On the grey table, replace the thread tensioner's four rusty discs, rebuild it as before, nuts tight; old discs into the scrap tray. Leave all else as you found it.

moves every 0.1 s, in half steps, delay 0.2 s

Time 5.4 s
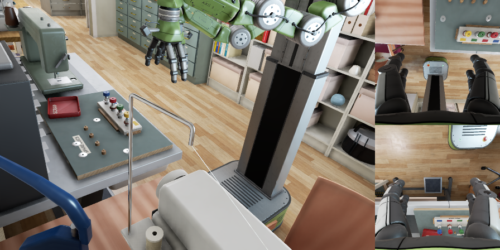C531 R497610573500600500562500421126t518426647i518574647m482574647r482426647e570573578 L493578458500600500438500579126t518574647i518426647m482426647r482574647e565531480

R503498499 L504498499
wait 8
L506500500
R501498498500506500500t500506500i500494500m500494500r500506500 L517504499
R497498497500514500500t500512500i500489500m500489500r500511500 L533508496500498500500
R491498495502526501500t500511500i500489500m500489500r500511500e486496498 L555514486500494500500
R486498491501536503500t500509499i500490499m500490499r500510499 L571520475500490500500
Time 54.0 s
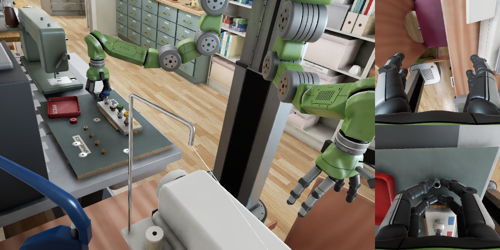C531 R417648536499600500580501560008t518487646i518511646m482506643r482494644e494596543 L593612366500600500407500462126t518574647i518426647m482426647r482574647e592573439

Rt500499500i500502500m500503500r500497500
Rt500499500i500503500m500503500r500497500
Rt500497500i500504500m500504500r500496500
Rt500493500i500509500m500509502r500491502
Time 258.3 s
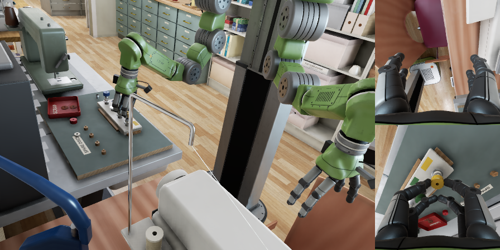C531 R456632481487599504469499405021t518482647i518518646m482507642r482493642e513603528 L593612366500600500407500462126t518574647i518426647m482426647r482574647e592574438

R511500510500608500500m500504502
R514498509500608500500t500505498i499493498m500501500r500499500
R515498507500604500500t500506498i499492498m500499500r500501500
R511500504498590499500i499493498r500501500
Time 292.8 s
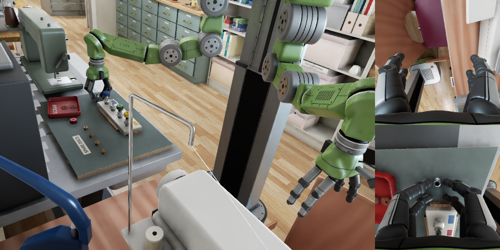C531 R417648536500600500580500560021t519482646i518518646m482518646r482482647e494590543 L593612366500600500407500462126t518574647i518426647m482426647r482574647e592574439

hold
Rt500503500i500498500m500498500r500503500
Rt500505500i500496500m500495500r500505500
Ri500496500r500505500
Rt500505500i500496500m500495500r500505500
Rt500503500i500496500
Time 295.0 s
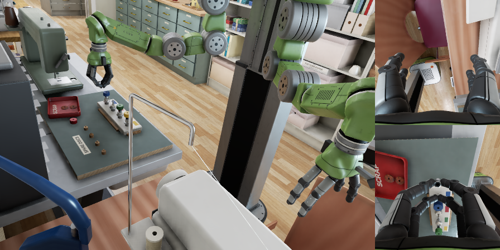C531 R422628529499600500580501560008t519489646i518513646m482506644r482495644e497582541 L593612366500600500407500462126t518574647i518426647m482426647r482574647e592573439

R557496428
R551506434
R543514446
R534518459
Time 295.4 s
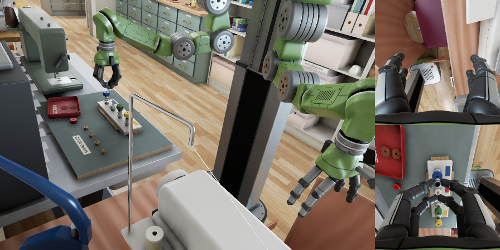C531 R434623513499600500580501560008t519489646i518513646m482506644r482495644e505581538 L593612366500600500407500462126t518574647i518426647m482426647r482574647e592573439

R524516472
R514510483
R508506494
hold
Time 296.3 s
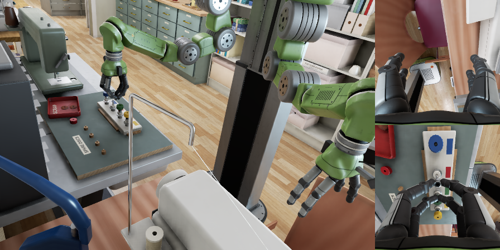C531 R443627502500600500580500560008t519489646i518513646m482506644r482495644e509585536 L593612366500600500407500462126t518574647i518426647m482426647r482574647e592573439

R499510502
R501510503
R501508503
R501510503
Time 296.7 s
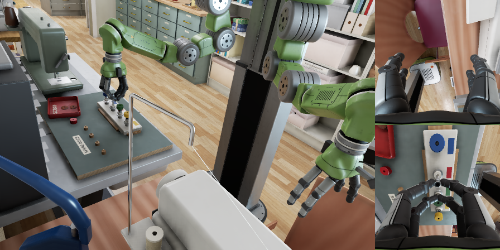C531 R443629502500600500580500560008t519489646i518513646m482506644r482495644e509586536 L593612366500600500407500462126t518574647i518426647m482426647r482574647e592573439

R501510503
R499508502
R499508502
R501510503
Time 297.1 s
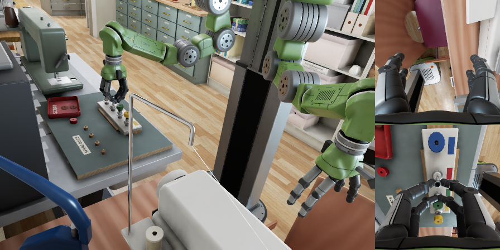C531 R443631502500600500580500560008t519489646i518513646m482506644r482495644e509587536 L593612366500600500407500462126t518574647i518426647m482426647r482574647e592573439

R501510503
R501508503
R502508501
R502510501
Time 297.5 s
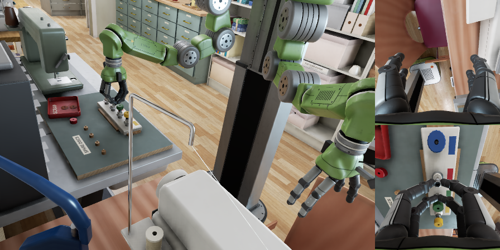C531 R443633502500600500580500560008t519489646i518513646m482506644r482495644e509589536 L593612366500600500407500462126t518574647i518426647m482426647r482574647e592573439

R499510502
R499510502
R501510503
R501508503
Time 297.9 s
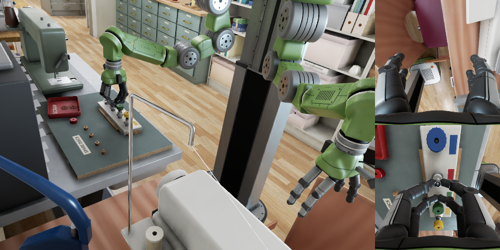C531 R443635502500600500580500560008t519489646i518513646m482506644r482495644e510589536 L593612366500600500407500462126t518574647i518426647m482426647r482574647e592573439

hold
R501500503
hold
hold
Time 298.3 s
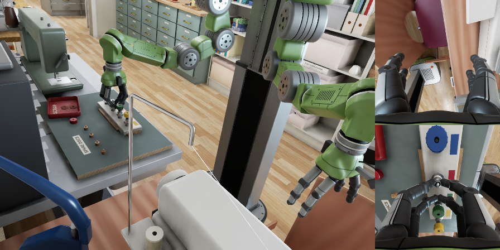C531 R442637502500600500580500560008t519489646i518513646m482506644r482495644e510590536 L593612366500600500407500462126t518574647i518426647m482426647r482574647e592573439

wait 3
Rt500505498i500492497m500495498r500505498
Rt500499500i500499500m500499500r500501500
Ri500501500m500501500r500499500
Rt500499500i500502500m500502500r500499500
Rt500498500i500502500m500502500r500498500
Rt500497500i500503500m500503500r500497500
Rt500491500i500509500m500511501r500488501
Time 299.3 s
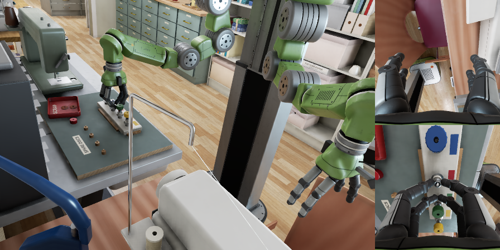C531 R443637502500600500580500560013t519486646i518515646m482509644r482493645e510590536 L593612366500600500407500462126t518574647i518426647m482426647r482574647e592573439

Ri500507500m500512501r500487501
Rm500510501r500489501
Rm500506501r500494501
R500498500m500503501r500497501
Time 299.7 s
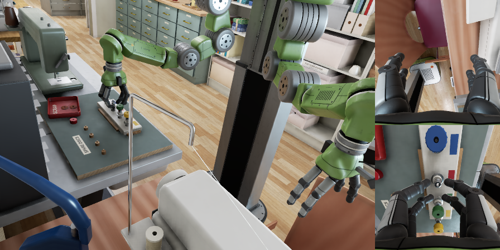C531 R443637502500600500580500560028t519478646i518522646m482520645r482481646e510590536 L593612366500600500407500462126t518574647i518426647m482426647r482574647e592573439

R500492500m500502501r500498501
R501484503498500499500
R501478503
R501472503497500497500
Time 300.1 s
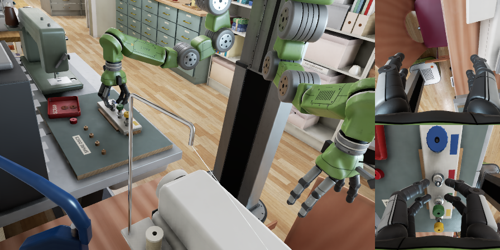C531 R442636502500600500580500560029t519478646i518523646m482522646r482478647e510590536 L593612366500600500407500462126t518574647i518426647m482426647r482574647e592573439

R499468502497500497500
R490466497497500497500
R476464488495500496500
R458470474495500496500
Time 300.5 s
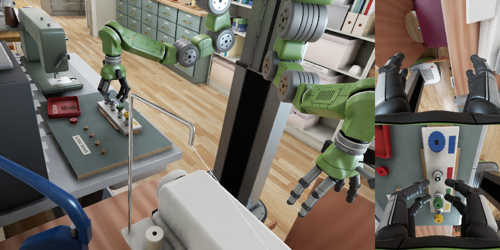C531 R442630502502600498580500560029t519478646i518523646m482523646r482478647e509587536 L593612366500600500407500462126t518574647i518426647m482426647r482574647e592573439

R436482458495500496500
R422498449495500496500
R419512446494500498500
R424524450494500498500
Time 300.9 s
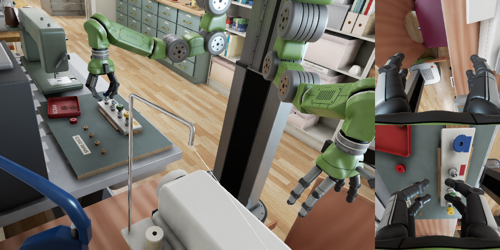C531 R429625493506600494580499561029t519478646i518523646m482523646r482478647e493581529 L593612366500600500407500462126t518574647i518426647m482426647r482574647e592573439

R433534455494500500500
R444538465494500500500
R460540474
R472534483496502501500
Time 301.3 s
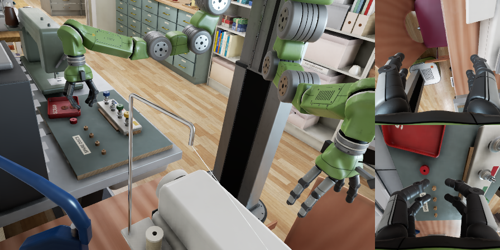C531 R415631483508599491579499561029t519478646i518523646m482523646r482477647e481579523 L593612365500600500407500462126t518574647i518426647m482426647r482574647e592573439

R485526489
R493516496
R498508499
hold
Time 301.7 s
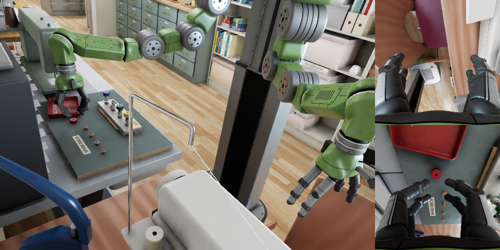C531 R410638479509599489580499560029t519478646i518523646m482523646r482477647e474578520 L593612366500600500407500462126t518574647i518426647m482426647r482574647e592573439

hold
hold
R501504503
R501512503
R501520503
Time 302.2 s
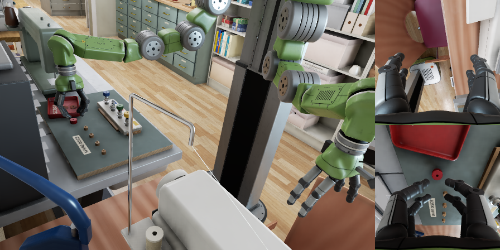C531 R409638479508599489580500560029t519478646i518523646m482523646r482477647e474578520 L593612366500600500407500462126t518574647i518426647m482426647r482574647e592573439

R501526503
R502528501
R502526501
R501518503
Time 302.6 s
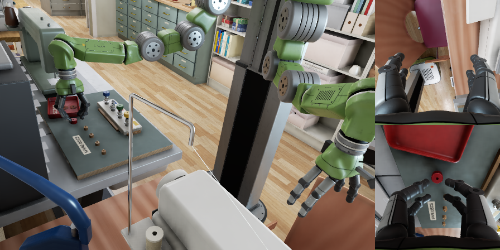C531 R409643479509599489580500560029t519478646i518523646m482523646r482477647e474580520 L593612366500600500407500462126t518574647i518426647m482426647r482574647e592573439

R501510503
hold
hold
hold
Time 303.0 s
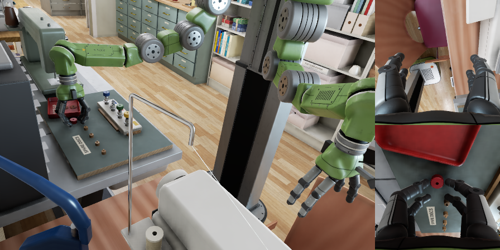C531 R409647479509599489580500560029t519478646i518523646m482523646r482477647e474581520 L593612366500600500407500462126t518574647i518426647m482426647r482574647e592573439

Rt500504500i500496500m500495500r500505500
hold
Rt500504500r500505500
Rt500501500i500499500m500499500r500501500
Rt500516494i500477491m500478491r500523490
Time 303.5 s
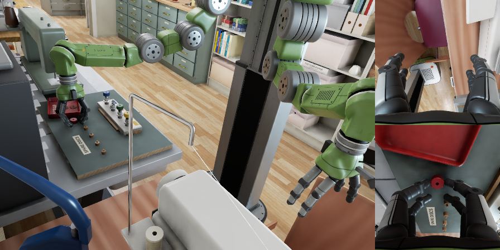C531 R409647479508599489580500560024t519480646i518520646m482520646r482481647e474581520 L593612366500600500407500462126t518574647i518426647m482426647r482574647e592573439

Rt500530484i500458475m500459475r500541474
Rt500535478i500452465m500456467r500544466
R501494503t500530482i500458472m500471479r500529479
R501488503t500527486i500461478m500475485r500525485
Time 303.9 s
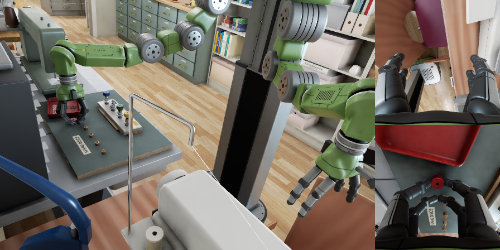C531 R409647479508599489580500560019t519483646i518518646m482506642r482495641e474581520 L593612366500600500407500462126t518574647i518426647m482426647r482574647e592573439

R502482501t500525489i500464481m500477487r500522488
R504472501500492500500t500523489i500465482m500479488r500521488
R508458507500480500500t500522490i500467483m500480489r500519489
R520446515500462500500t500520491i500471486m500484491r500516491
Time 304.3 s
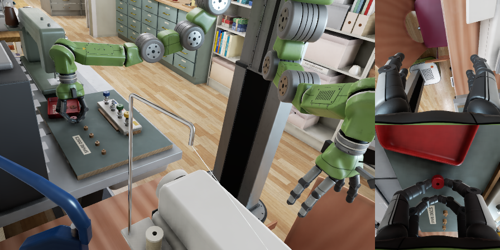C531 R409644479508599489579500561019t519483646i518518646m482505642r482496642e474580520 L593612366500600500407500462126t518574647i518426647m482426647r482574647e592573439

R535436528500440500500t500518493i500473488m500486493r500514493
R552438540500426500500t500516494i500475490m500488495r500512495
R566448551501420498500t500515494i500477490m500489495r500510495
R571462559501418498500t500514494i500480492m500491496r500508496
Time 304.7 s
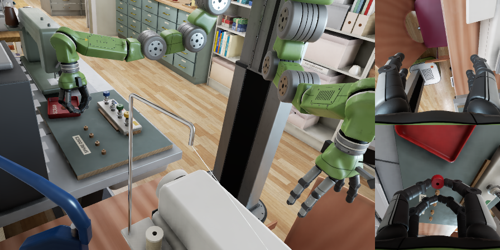C531 R413634482510599492560501580019t519483646i518518646m482506642r482495642e477578521 L593612366500600500407500462126t518574647i518426647m482426647r482574647e592573439

R575476562503420499500t500512496i500483494m500494498r500505498
R573488561503420497500t500510497i500485495m500497499r500503499
R566496557503420497500t500509497i500487495m500498499r500502499e560494528
R555502551503420499500t500508497i500489496m500500499r500500499e551512523
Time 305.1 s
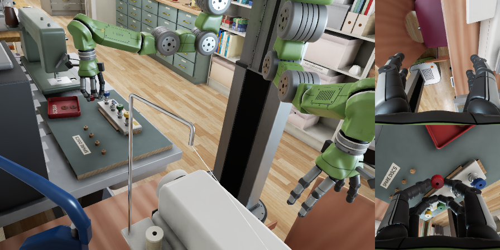C531 R430625496512599500496500600020t519482646i518518646m482507643r482495643e494573530 L593612366500600500407500462126t518574647i518426647m482426647r482574647e592573439

R543506543501420498500t500506498i500492498m500502501r500498501e543516518
R532508531501432496500t500505498i500493498m500503501r500496501e532512512
R520506523503452497500t500506498i500492498m500502501r500498501e520506509
R512504514503474499500e513502504
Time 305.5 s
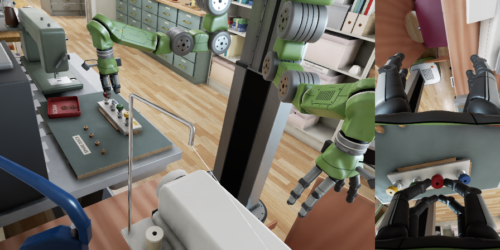C531 R440625505510599507446500584021t519482647i518519646m482508643r482493643e503575534 L593612366500600500407500462126t518574647i518426647m482426647r482574647e592573439

R506502506500490500500t500508497i500489496m500498499r500502499e506498502
Ri500488496m500497499r500503499
hold
Rt500509497i500487496m500497499r500503499
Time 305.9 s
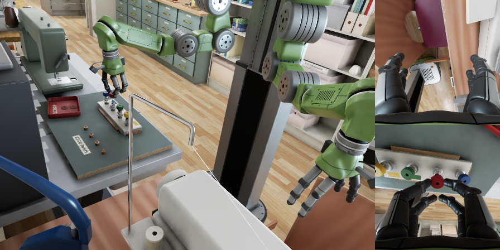C531 R443626508509599510428500569021t519482647i518519647m482509644r482491644e506576535 L593612366500600500407500462126t518574647i518426647m482426647r482574647e592573439

R499502502i500488496r500502500
R501506503t500508498i500489496m500499500r500501500
R501508503t500507498i500490497m500501500r500499500
R501508503t500506498i500491497m500502500r500498500
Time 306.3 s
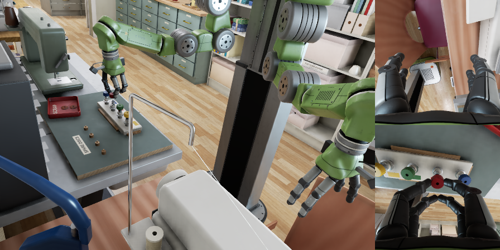C531 R443627508509599510428500569021t519482646i518519647m482507643r482493643e506576535 L593612366500600500407500462126t518574647i518426647m482426647r482574647e592573439

R499508502t500505498i501493498m500503501r500497501
R501508503t500504499i501495499m500504502r500496502
R501508503i501494498m500503501r500498501
R501508503t500506498i501492497m500499500r500501500
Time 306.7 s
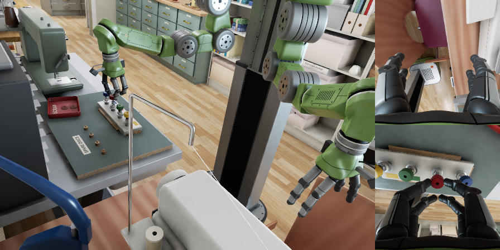C531 R443629509509599510428500569021t519482647i518519647m482510644r482490644e506578535 L593612366500600500407500462126t518574647i518426647m482426647r482574647e592573439

R500506500500500500500t500505498i501493498m500499500r500501500
R502506501i501494498m500501500r500499500
R501506503t500504499
R501504503i501495499r500498501
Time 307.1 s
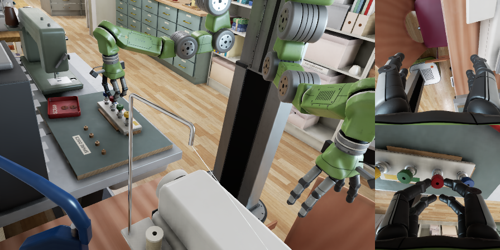C531 R443630508509599510428500569021t519482647i518519647m482510645r482490645e506579535 L593612366500600500407500462126t518574647i518426647m482426647r482574647e592573439

Rt500506498i501492497m500498499r500502499
R501502503t500508497i501489496m500495498r500505498
Ri501489496
Ri501489496
Ri501489496
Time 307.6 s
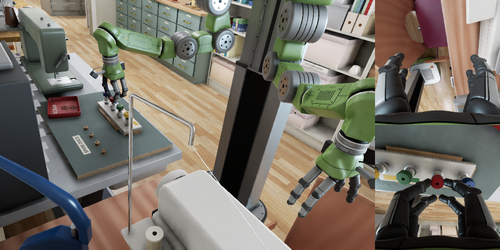C531 R443631508509599510428500569021t519482647i518519646m482508643r482493643e506579535 L593612366500600500407500462126t518574647i518426647m482426647r482574647e592573439

R501500503500502500500i501489497
R501500503500506500500i501490497
R502500501500514500500
R503500499500528500500
R505500497500546500500
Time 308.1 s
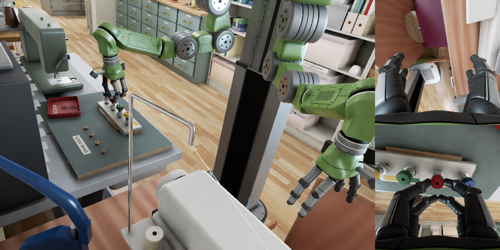C531 R443631508509599510429500571021t519482647i518519646m482508643r482493643e506579535 L593612366500600500407500462126t518574647i518426647m482426647r482574647e592573439

R506500496500566500500
R504500493500586500500i501490497m500500501r500499500
R503502490500602500500i501490497
R502502488500610500500i501490497e501516504
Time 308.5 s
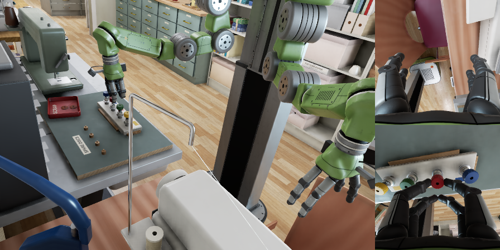C531 R444631507512599506457500590021t519482647i518519646m482508643r482493643e506581535 L593612366500600500407500462126t518574647i518426647m482426647r482574647e592573439

R497500489498614499500i501491497e504508506
R495500490498614499500e506510506
R492500491500614500500t500506498i501491498m500501500
R490500493500612500500i501492498
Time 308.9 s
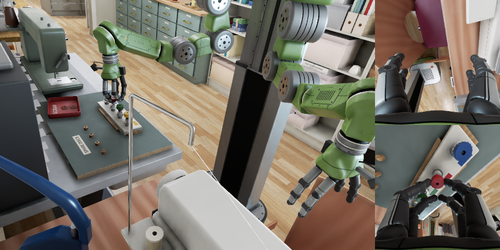C531 R444631504513599495536500593021t519482647i518519646m482508644r482492643e506585536 L593612366500600500407500462126t518574647i518426647m482426647r482574647e592573439

R487502494500614500500t500507497i501491497m500500499
R486502498500614500500i501490497r500501500
R487500500500612500500t500508498i501490497m500499500
R486500504498612499500t500511497i501485495m500495498r500506498
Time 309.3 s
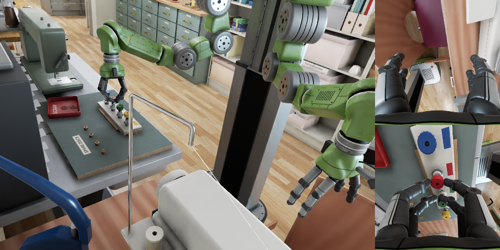C531 R441631501504599487594500533021t519482646i518518646m482509644r482492643e507592537 L593612366500600500407500462126t518574647i518426647m482426647r482574647e592573439

R487500506498614499500t500515495i501481493m500490496r500510496
R488500511500614500500t500512495i501483494m500493497r500506497
R490502511500614500500t500509497i501488496m500498500r500501500
R493500515500614500500t500507498i501491497m500502501r500498501
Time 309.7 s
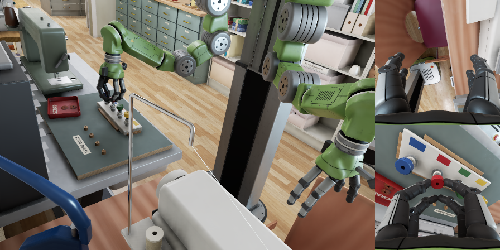C531 R438631502493599488587500451020t518482647i518518646m482507643r482494643e508599537 L593612366500600500407500462126t518574647i518426647m482426647r482574647e592573439

R495500515500612500500t500505498i501493498m500503501r500496501
R497502516500612500500t500504498i501494498m500504501r500496501e497498495
R501500517500614500500t500504499i501495499m500505502r500496502
R505500516499614502500t500505498i501494498m500502500r500499500
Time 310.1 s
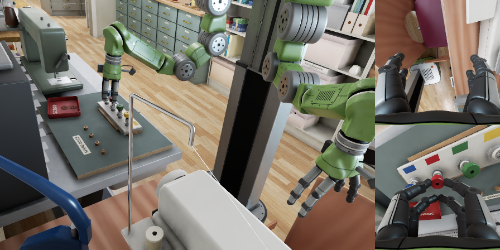C531 R436631505486599498520500402021t518482647i518519646m482508644r482492644e507603536 L593612366500600500407500462126t518574647i518426647m482426647r482574647e592573439

R508502515499612502500t500508497i501489496m500496498r500504498
R510500514500612500500t500510497i501486496m500492497r500507497
R511500510500612500500t500511496i501483494m500491496r500509496
R514500509500612500500t500514495i501481493m500491496r500509496
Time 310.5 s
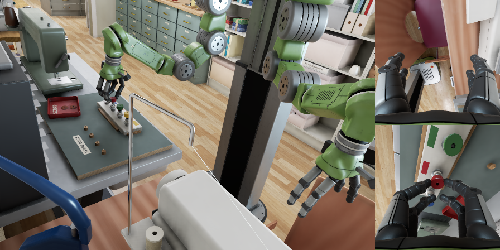C531 R437632508488599509438500421021t518482646i518519646m482511644r482491644e506602535 L593612366500600500407500462126t518574647i518426647m482426647r482574647e592573439

R515500505498614499500t500512496i501484494m500495498r500505498
R514500502500604500500t500510496i501486495m500497499r500502499
R512500502500584500500t500508497i501489496m500499500r500500501
R508500501499554502500t500507498i501491498m500502501r500498501
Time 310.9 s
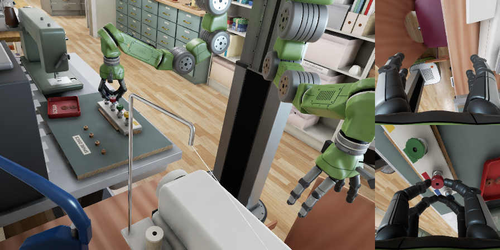C531 R440632510499599514400500495020t518482646i518518646m482507643r482494643e505594534 L593612366500600500407500462126t518574647i518426647m482426647r482574647e592573439

R504500501499524502500t500506498i501492498r500498501
Rt500505498i500493498m500503501r500497501
Rt501504499i500494498m500504501r500497501e498490499
Rr500497501
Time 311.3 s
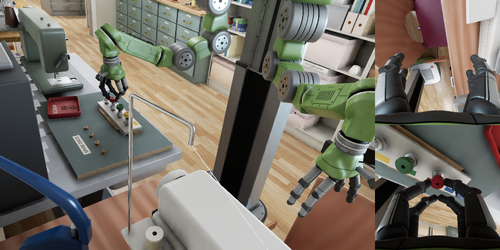C531 R442632509505599513407500537021t518482647i518519647m482508644r482492644e505590534 L593612366500600500407500462126t518574647i518426647m482426647r482574647e592573439

Rt500505498i500492498m500501500r500499500
Rt500508498i500490497m500497499r500503499
R501500503500498500500t500504499i500495499m500498500r500502500
R499500502500496500500t500499500i500501500m500501500r500499500
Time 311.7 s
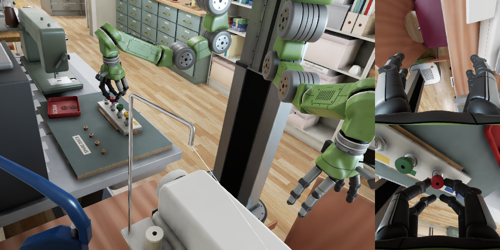C531 R442632509505599513407500537021t519482647i518519647m482511645r482490645e505590534 L593612366500600500407500462126t518574647i518426647m482426647r482574647e592573439

R499500504500486500500
R497500503500472500500t500498500i500502500m500504500r500497500
R495498503500454500500t500498500i500502500m500504500r500496500
R492496504500432500500t500497500i500503500m500504501
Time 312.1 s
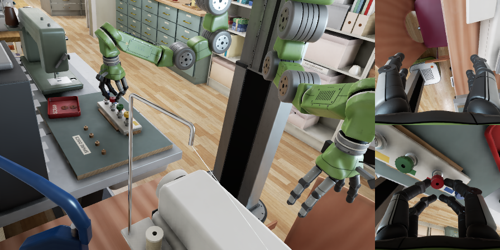C531 R441632510504599513405500533024t518480647i518520647m482511644r482490644e505590534 L593612366500600500407500462126t518574647i518426647m482426647r482574647e592573439

R489494503500414500500t500497500m500505501r500494501
R488492498500400500500t500499500i500501500m500506502r500492502
R489494496500392500500m500506501r500492502
R489498494500390500500m500505501
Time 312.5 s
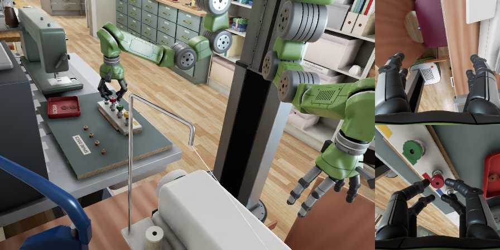C531 R439631510498599514401500484030t518477647i518523647m482515645r482486645e507590535 L593612366500600500407500462126t518574647i518426647m482426647r482574647e592573439

R490500491500390500500
R491498489500390500500
R495498488500390500500m500501500r500499500
R500500487500390500500
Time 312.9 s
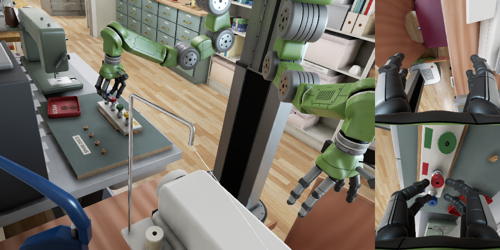C531 R436630508488599508445500417030t518477647i518523647m482521646r482479646e510590536 L593612366500600500407500462126t518574647i518426647m482426647r482574647e592573439

R502500488500390500500
R506500489500390500500
R507498490500390500500
R509498490500388500500
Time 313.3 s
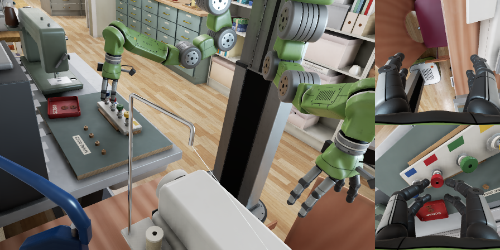C531 R436630504487599497525500403030t518477647i518523647m482522646r482478646e512589538 L593612366500600500407500462126t518574647i518426647m482426647r482574647e592573439

R513500494500388500500e493494502
R514500496500390500500e492496499
R515498499500390500500e488492498
R516498503500390500500
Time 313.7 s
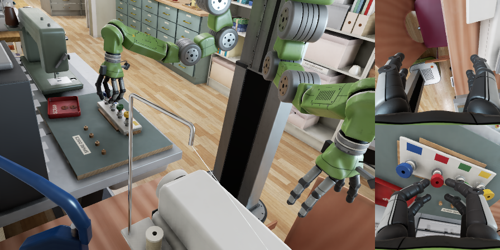C531 R438630502494599488589500455030t518477647i518523647m482522646r482478646e511586539 L593612366500600500407500462126t518574647i518426647m482426647r482574647e592573439

R515500505500388500500e485490495
R515498507500388500500e483492493 Le500504500
R511498510500390500500
R511500512500388500500e487488494
